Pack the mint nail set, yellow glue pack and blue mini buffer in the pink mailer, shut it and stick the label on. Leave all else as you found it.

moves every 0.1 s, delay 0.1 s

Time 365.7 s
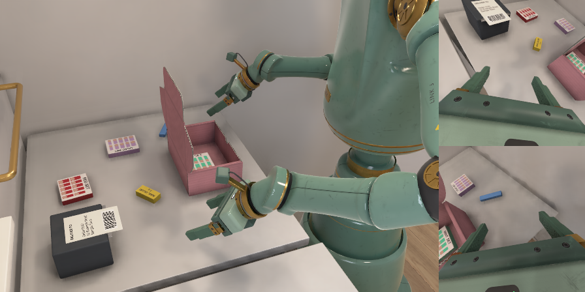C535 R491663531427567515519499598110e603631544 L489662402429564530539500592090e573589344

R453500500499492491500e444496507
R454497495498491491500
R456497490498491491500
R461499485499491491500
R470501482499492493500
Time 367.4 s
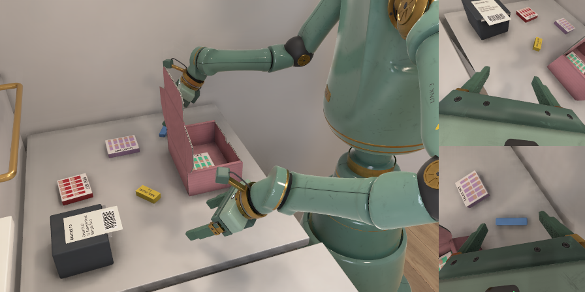C535 R457670523443582499497500600110e558623542 L489662402429564530539500592090e573589344

R496520497
R498513499
R499507499
R499502500
hold
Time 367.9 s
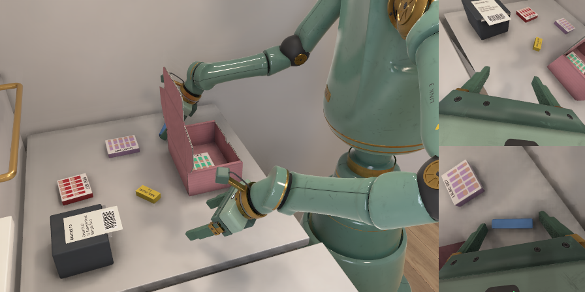C535 R455679521443582499498500600110e555622540 L489662402429564530539500592090e573589344

hold
hold
R501500500500501500494
hold
R500499500500500500494
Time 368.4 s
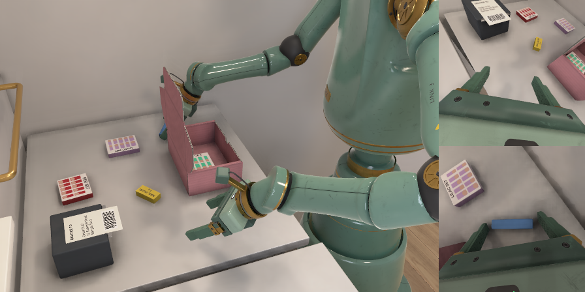C535 R455679521443582499499500600104e555622540 L489662402429564530539500592090e573589344

R500499500
R500499500500500500494
hold
R500500500500500500494
hold
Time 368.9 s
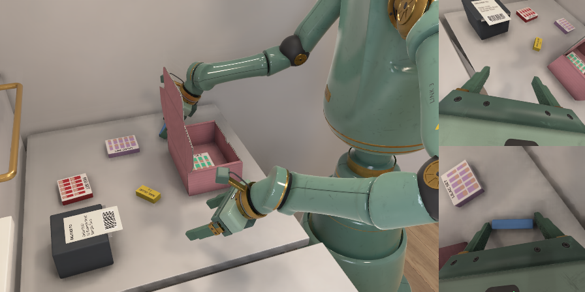C535 R455679521443582499498500600087e555622540 L489662402429564530539500592090e573589344

R501500500500500500494
hold
hold
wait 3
R500497501
R500491501
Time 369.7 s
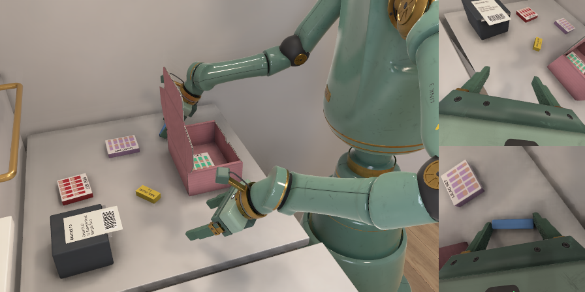C535 R455679521443582499498500600086e555622540 L489662402429564530539500592090e573589344

R501479501500498500500
R503466502500497500500
R509458501500496500500
R517456499500495500500e513506511
R524459494500494500500
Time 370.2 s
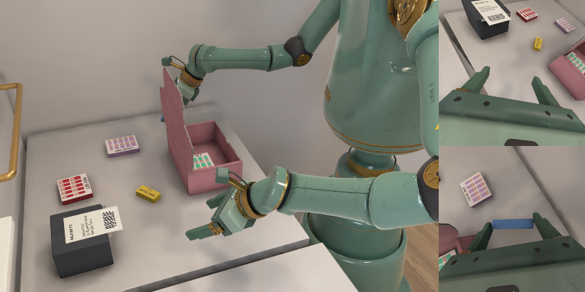C535 R458663522443582496493500600086e558623542 L489662402429564530539500592090e573589344

R531465487500493500500
R533473479500493500500
R530483468500494499500
R523493458500494499500
R516501451500494499500
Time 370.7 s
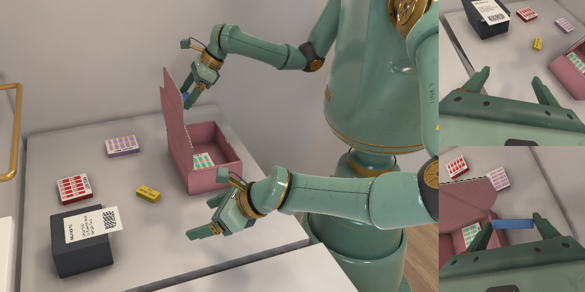C535 R473649511443582490482500598086e568628542 L489662402429564530539500592090e573589344

R511507448500493500500
R507510448500493500500
R506511449500493500500
R505510450499494500500
R505508457499495500500
